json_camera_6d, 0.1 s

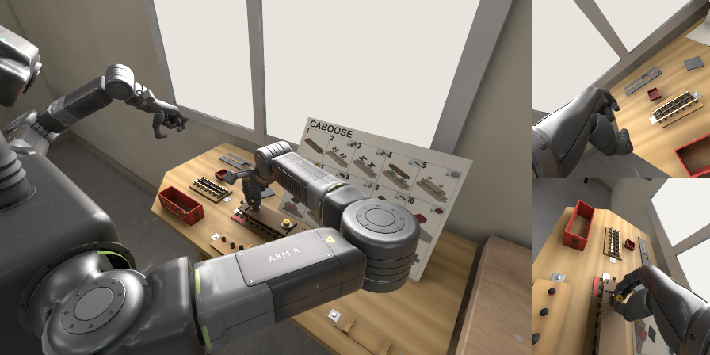R -34 74 797, 4 83 56, -45 -49 75, 9, tips 15 35 124, 24 58 125, 5 59 125, -10 43 56, -22 42 51. L -307 -137 906, 4 83 56, -65 45 -62, 23, tips 17 -20 106, 17 -74 107, 6 -44 74, -10 -40 66, -21 -39 59. Base. Camera 586, -3 -82 -56
{"right": {"position": [-0.034, 0.074, 0.797], "rotation": [-0.893, 0.283, -0.350, -0.448, -0.488, 0.749], "gripper": 0.009, "thumb": [0.015, 0.035, 0.124], "index": [0.024, 0.058, 0.125], "middle": [0.005, 0.059, 0.125], "ring": [-0.010, 0.043, 0.056], "little": [-0.022, 0.042, 0.051]}, "left": {"position": [-0.307, -0.137, 0.906], "rotation": [0.763, 0.340, -0.550, -0.645, 0.451, -0.617], "gripper": 0.023, "thumb": [0.017, -0.020, 0.106], "index": [0.017, -0.074, 0.107], "middle": [0.006, -0.044, 0.074], "ring": [-0.010, -0.040, 0.066], "little": [-0.021, -0.039, 0.059]}, "base": [0.000, 0.000, 0.000]}

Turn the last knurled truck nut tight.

{"right": {"position": [-0.034, 0.075, 0.798], "rotation": [-0.991, 0.103, -0.081, -0.124, -0.552, 0.824], "gripper": 0.000, "thumb": [0.016, 0.050, 0.119], "index": [0.022, 0.050, 0.122], "middle": [0.005, 0.052, 0.122], "ring": [-0.010, 0.043, 0.056], "little": [-0.022, 0.042, 0.051]}, "left": {"position": [-0.307, -0.137, 0.907], "rotation": [0.763, 0.340, -0.550, -0.645, 0.450, -0.617], "gripper": 0.024, "thumb": [0.016, -0.020, 0.107], "index": [0.017, -0.074, 0.107], "middle": [0.006, -0.044, 0.074], "ring": [-0.010, -0.040, 0.066], "little": [-0.021, -0.039, 0.059]}, "base": [0.000, 0.000, 0.000]}
